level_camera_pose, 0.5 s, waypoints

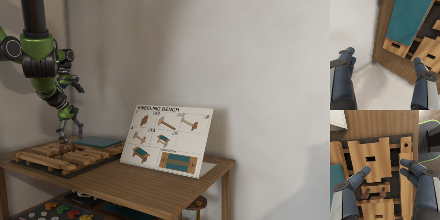R -430 291 1250, 22 96 -14, -55 0 -84, 66, tips 0 -42 145, 12 41 146, -12 41 146. L -514 134 1549, 19 88 44, -34 48 -81, 126, tips 0 75 145, 12 -74 147, -12 -74 147. Base. Camera 1169, 0 14 99, 100 2 0
R392573563522596486445500416066t500500500i500500500m500500500 L372533637519588544466548419126t500500500i500500500m500500500 B500500500

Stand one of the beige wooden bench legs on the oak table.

R393573563522597486445500416066 L373534638519588544466548419126
